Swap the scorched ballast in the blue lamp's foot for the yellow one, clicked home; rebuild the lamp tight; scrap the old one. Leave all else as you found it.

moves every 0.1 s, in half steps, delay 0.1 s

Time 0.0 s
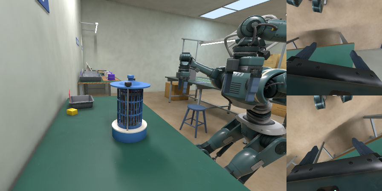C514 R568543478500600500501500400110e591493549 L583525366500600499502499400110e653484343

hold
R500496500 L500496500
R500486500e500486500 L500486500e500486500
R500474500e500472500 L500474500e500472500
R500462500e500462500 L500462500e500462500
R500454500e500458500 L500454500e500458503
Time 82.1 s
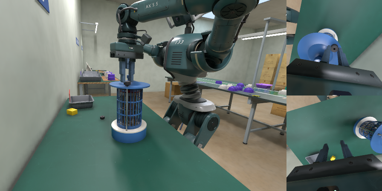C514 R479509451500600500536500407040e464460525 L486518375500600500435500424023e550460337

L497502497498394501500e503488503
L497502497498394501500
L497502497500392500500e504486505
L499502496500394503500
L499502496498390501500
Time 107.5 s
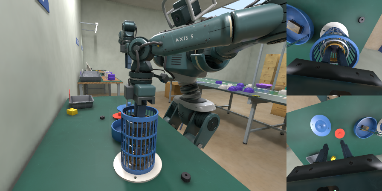C514 R479509452500600500536500407040e464460525 L500548345500600499533500405020e571475328

L501500502
L501504502500500500510
L501504502502500499504
L500498500
L500470500
L500446500
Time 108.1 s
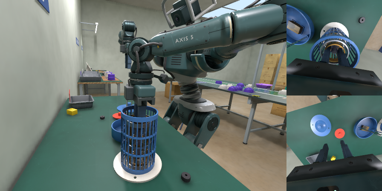C514 R479509452500600500535500407040e464460525 L500547345500600500533500405024e571474328

L500422500
L502410499
L502420499
L501444502e503480503
L500470500
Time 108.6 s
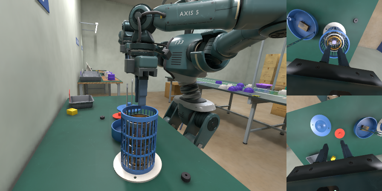C514 R479509452500600500535500407040e464460525 L500527345500600500533500405024e573470329

hold
hold
L500500500498500501500
L500500500
hold
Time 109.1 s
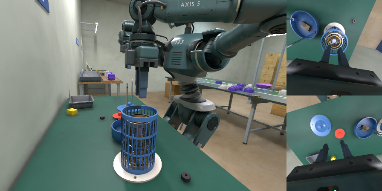C514 R479509452500600500536500407040e464460525 L500524345500600500533500405024e574469329

hold
B500505500
B500513500
B501521500
R502500496 B501526500
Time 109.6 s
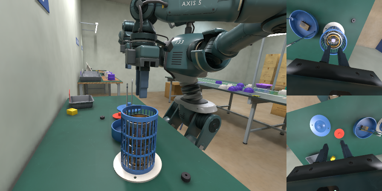C514 R480509449500600500535500406040e466460520 L501524342500600500533500405024e575469324

B501528500
B501528500
B501524500
B501517500
B500508500
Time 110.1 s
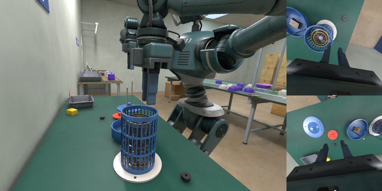C514 R485509435500600500536500407040e470460507 L506524328500600500533500405024e579469311

hold
hold
hold
hold
hold
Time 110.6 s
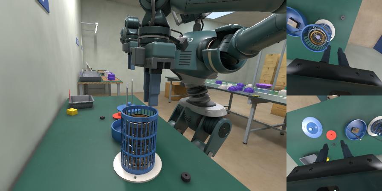C514 R485509434500600500535500407040e470460507 L506524328500600500533500406024e580469311

hold
R520510486501506507522 L495500517505512506516
R540522470501512514500 L490498532511524514500
R555532453501516520500 L489498537514528517500
R562538443499520524500 L489498540512526518500
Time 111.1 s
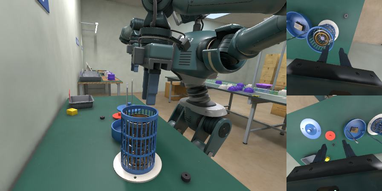C514 R493513428490600501528504404060e470457497 L504524333492599507519508402040e582471311

R561542433497522528500 L487498541511528520500
R556544426497522528500e533472366 L487498541511528520500
R548544420494522528500 L487498541511528520500
R539542415494522528500 L489498540509528521500
R532540410494520528500 L487496538508526522500
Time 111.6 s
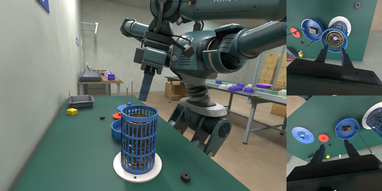C514 R507524408465594503506505400062e480452462 L501523344477595520490518402040e585473310

R524538412493518526500 L487496538508526522500
R515530429492514522500 L487496541508526522500
R507520448493510513500 L487496541506526523500
R503508472495506507500 L487496541504526525500
L487496538504524525500
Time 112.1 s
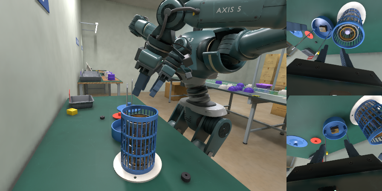C514 R511531391450587503493500400062e494455442 L497522355463587532463518409040e587476310

L487496538504522525500
R498500501 L489494540504522527500
L487494538503522529500
L489494537501522527500e501500502
L489496537500520526500
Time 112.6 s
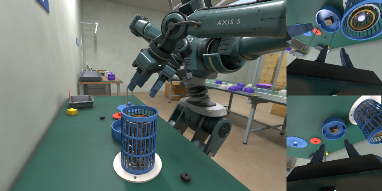C514 R511531391450587503494500400062e493455442 L494521365450575543441507420040e588478310

R500500500 L491496533500518523500
L495498519501510514500
L498498507
hold
L500500500500500500500
hold
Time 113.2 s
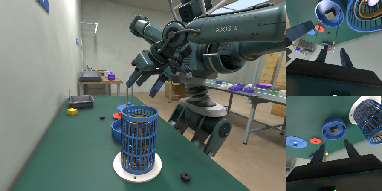C514 R511531391450587503494500400062e493455442 L492520370446569547434500425040e588478310

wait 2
L488516507500500500485
L477530516
L472534520
L474532519
L478528518
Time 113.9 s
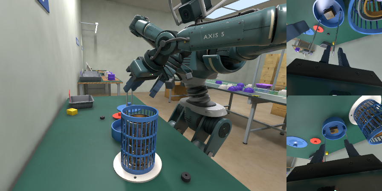C514 R511531391450587503494500400062e493455442 L487527374446570547434500425025e580478310

L481522515
L489512509
L497504503
hold
L500500500500500500475
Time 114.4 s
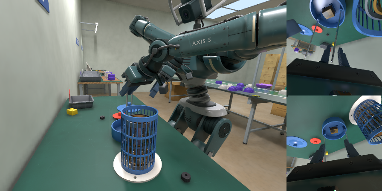C514 R511531391450587503494500400062e493455442 L484530376446570547434500425025e576478310

hold
hold
hold
hold
hold
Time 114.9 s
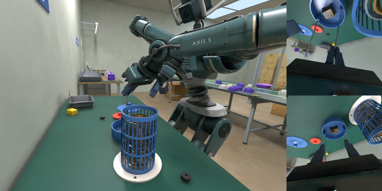C514 R511531391450587503494500400062e493455442 L484530376446570547434500425005e576478310

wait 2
R487524500
R473548501
R458570503
R451584503e471560503
R448592503e462586507
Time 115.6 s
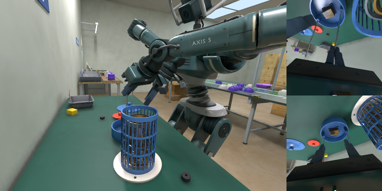C514 R503546391450587503493500400062e489464442 L484530376446570547434500425005e576478310

R450588502e463586515
R453582502e470584517
R460570504e480570514
R470556504e489550509
R476540502e493540508
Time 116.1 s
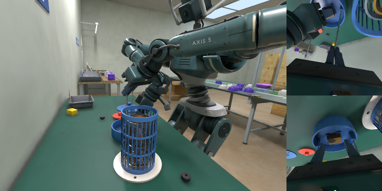C514 R491566392450587503493500400062e482484446 L484530376446570547434500425005e576478310

R480534501e492542512
R483528501e495534509
R490516500
R497506500
hold
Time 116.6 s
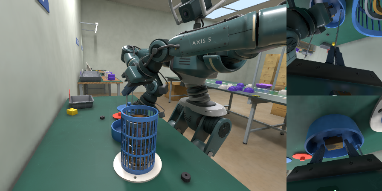C514 R487573392450587503493500400062e481490448 L484530376446570547434500425005e576478310

R500500500500500500460
R501500502500500500460
R501498502500500500460
R500498500503500500460
R500498500503500500490
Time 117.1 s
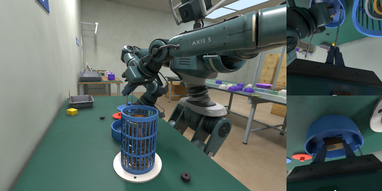C514 R488573392450587503493500400049e481490448 L484530376446569547434500425005e576478310

R501500502500500500490
R501500502500500500490
hold
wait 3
R500494500 L500502500
R500492500 L500506500
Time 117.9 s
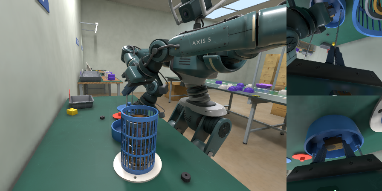C514 R488573392450587503493500400049e481490448 L484530376446570547434500425005e576478310

R500488500 L500508500
R500484500 L500510500
R499480498 L500512500
R502478496498500501500 L503514500
R502476496 L503518500
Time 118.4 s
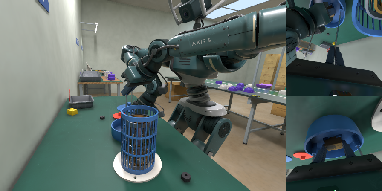C514 R487570392450586504493500400049e481488448 L484530376445569548434500425005e576478310

R503492500 L502516499
R500498500
hold
hold
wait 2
R513476497
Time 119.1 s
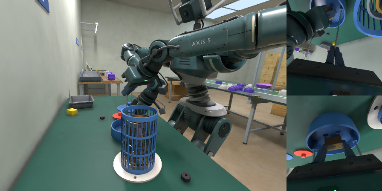C514 R488568392450587503493500400049e481488448 L484530376445569548434500425005e576478310

R530450496
R545428495
R553414496
R550406495
R543404496
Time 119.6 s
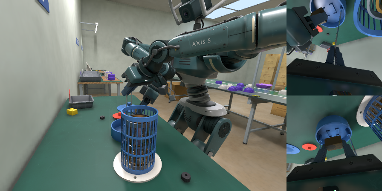C514 R499548391450587503494500400049e483477446 L484530376445569548434500425005e576478310

R526400497
R508394501
R494394505e504424525 L502508496
R486394511e508410535 L502502496497500497525
R478398523500498500500e505408550 L503500497
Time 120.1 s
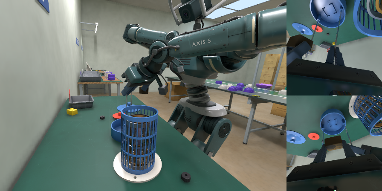C514 R502520393450587503494500400049e485458450 L484530376446569548434500425006e576479310

R467408539500496500500e497418567
R454430558500494500500e481446582
R444454571502492499500 L500500500
R438486579502492499500
R434512581502492499500 L502496499
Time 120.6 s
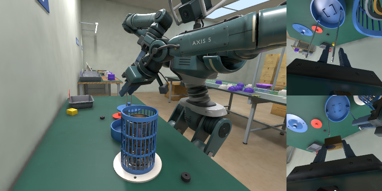C514 R489504409451587500500500400049e478447473 L484530376446570547434500425030e576478310

R434530581502492499500 L514484489
R436540577500492500500 L525470477500500497500
R437544574500492500500 L530470468501494489500
R434544571500492500500 L528478465501486482493
R432546568500492500500 L519492467500480474500
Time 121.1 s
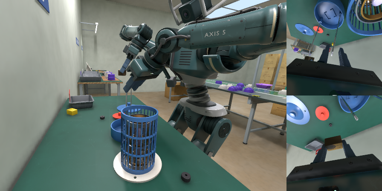C514 R470514429451587496508500400049e471456501 L490524369449573545438505421025e584478310

R429546568500492500500 L513502472497478471500
R427546566500492500500e513538592 L510508474497478471500e486480501
R426544565500492500500 L508508475497478474500
R427542562500492500500 L508508475497476474500
R424544562501492502500 L508510475496476473500
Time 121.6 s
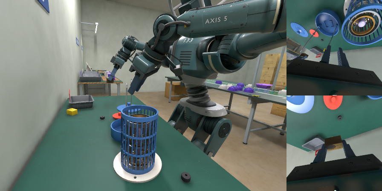C514 R450527447452587492516500401049e474468526 L493525362461586534460517410023e582474310

R422546560501492502500 L507508477494476474500
R421546558500490500500 L510508477494474477500
R421544558500490500500 L508508475494474477500
R420544557498492501500 L508508475492474478500
R420544554500492503500e513518523 L508508475492474478500
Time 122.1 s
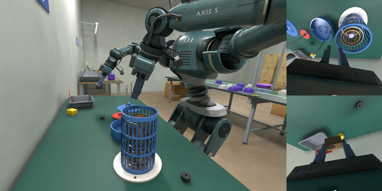C514 R429540463453587488525500403049e480477539 L496527356475594522487519403023e577471311

R419544555501492502500e507512512 L510508474491474479500
R417544554501492502500 L510508474491472479500
R417544554498492501500 L510506477489472480500
R416544552498492501500 L510506477489472480500
R421540548501492502500 L508506475488472482500
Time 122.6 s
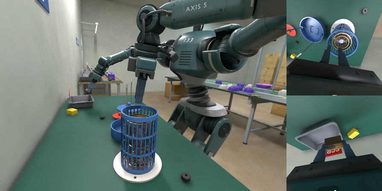C514 R406552478453587484532500405049e480481540 L498529349490599509516510402023e571468312

R436530536501494502500 L508506475486474483500
R453522525500496503500 L508504478487476484500e479482509
R477510513 L506502488492486491500
R494502502
hold
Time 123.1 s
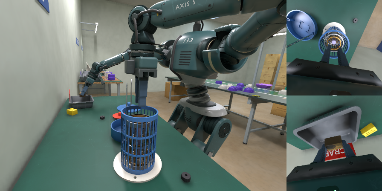C514 R395558484453586483535500406049e478485537 L500530345500600500532500405023e567465314

hold
hold
R500498500
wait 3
R500520513
R500542523
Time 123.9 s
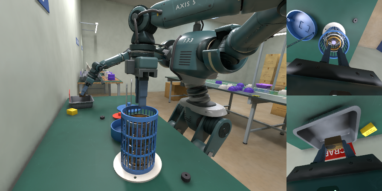C514 R395559485453586483535500406049e478485537 L500530345500600500532500405023e567465314

R501560517
R501564504
R502554499e492514483
R500534500
R500514500499498498500
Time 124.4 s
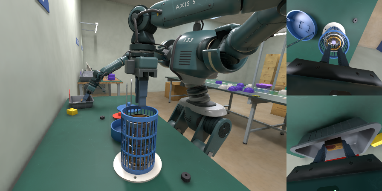C514 R395573487453586483535500406049e476490534 L500530345500600500532500405023e567464314

hold
R500500500500500500500 L500500500
hold
hold
R500500500500500500513
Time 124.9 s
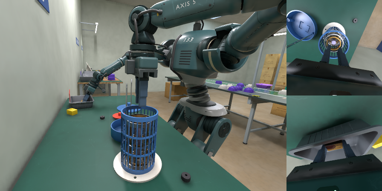C514 R395574487453587482536500407049e476491533 L500530345500600500532500405023e567464314

hold
hold
hold
R500496500
R500474500
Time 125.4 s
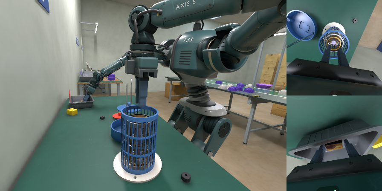C514 R395573487453587482536500407062e476490534 L500530345500600500532500405023e567464314

R500446500
R501424494499504498500
R500418487495508497500
R500436474487514493500
R501458460480522488500
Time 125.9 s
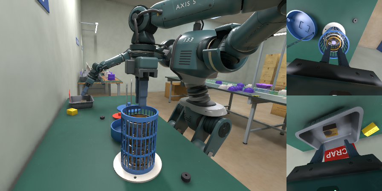C514 R395556484454587480530494405062e478484537 L500530345500600500532500405023e567464314

R501478453477526485500
R499486452477526485500
R499494454479526484500
R499496454479528484500
R502498455480528485500
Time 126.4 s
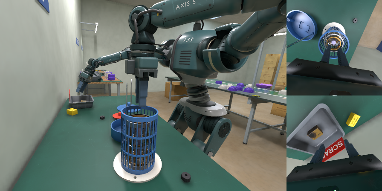C514 R396552472462588473503472404062e474484531 L500530345500600500532500405023e567464314

R502498455480526485500
R501500453479526484500
R501502453481526482500
R500504456481526482500e486500470
R501504453481528482500e489500470
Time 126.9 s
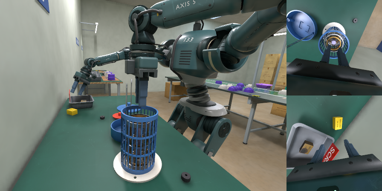C514 R396552459469588465474457414062e471485523 L500530345500600500532500405023e567464314

R499504454483526483500
R501506453482526481500
R500506456482526481500
R500506456484526480500
R500506456485524481500
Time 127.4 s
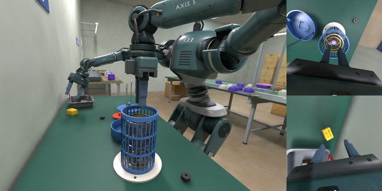C514 R396554447475587458445452431062e468488514 L500530345500600500532500405023e567465314

R503506462485528481500
R501502479482552471500
R499500493477578459500
R498500501476588455500
R500500500476592455500
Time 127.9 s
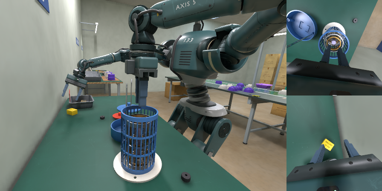C514 R397554441478587455407467482062e467489510 L500530345500600500532500405023e567465314

R500500500476592455500e497486497
R500500500475592453500
R500500500475592453500
R500498500475592453500
R500500500475592453500
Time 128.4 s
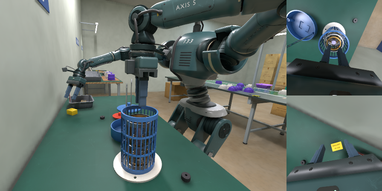C514 R397554441478587455424514564062e467486509 L500530345500600500532500405023e568465314

R498500501475592453500
R498500501475592453500e499484493
R501500502475592453500
R500500500475592453500
R500502500477590452500
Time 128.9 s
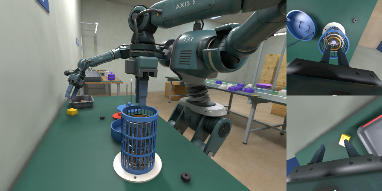C514 R397555441478586455511548587062e466482508 L500530345500600500532500405023e567464314

R500498500477592452500
R500500500475592453500
R500500500476592455500
R500500500475592453500
R500500500475592453500e500500500
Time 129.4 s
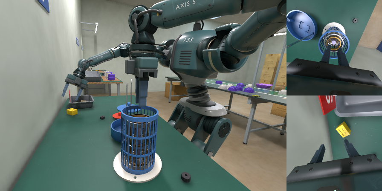C514 R397555441478586455587538530062e466479506 L500530345500600500532500405023e567464314

R500500500476590455500
R501500502475590453500e500498500
R500500500476586455500e500502500
R500512500486556470500
R500524500
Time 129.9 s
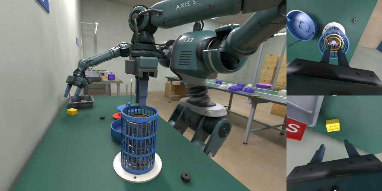C514 R396555441478587455590500456062e466480505 L500530345500600500532500405023e567464314

R500528500
R500522500
R500510500
hold
hold
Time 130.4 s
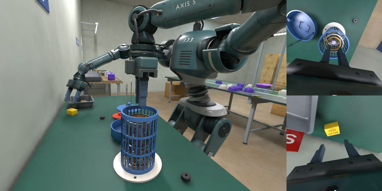C514 R397560441478587455589500455062e466482504 L500530345500600500532500405023e567464314

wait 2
R503524503
R504548505
R505556503
R504548502
R501540502
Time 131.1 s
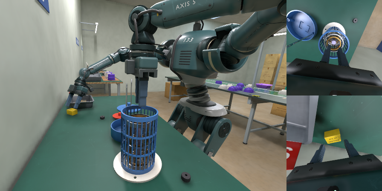C514 R397570442478587455589500455062e466489503 L500530345500600500532500405023e567464314

R500536500
R500522500
hold
hold
R500498500500500500460
R500500500500500500460
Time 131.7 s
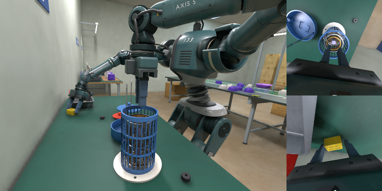C514 R398575442478587455589500455062e466493502 L500530345500600500532500405023e567464314

R500500500500500500460
R500500500500500500460
R500500500500500500490
R500500500500500500490
R500500500500500500490
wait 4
R502472499501498502500 L498520501
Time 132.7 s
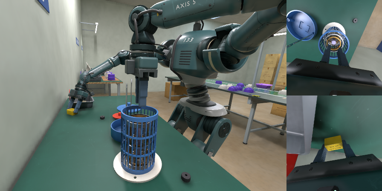C514 R397575442478587455589500455049e466492502 L500530345500600500532500405023e567464314

R506444495503496503500 L498538501
R519424482506488508500 L500546503
R539422469511480514500 L500546503
R547430462515476516500 L498544501
R550444460518472516500e506442495 L500538500
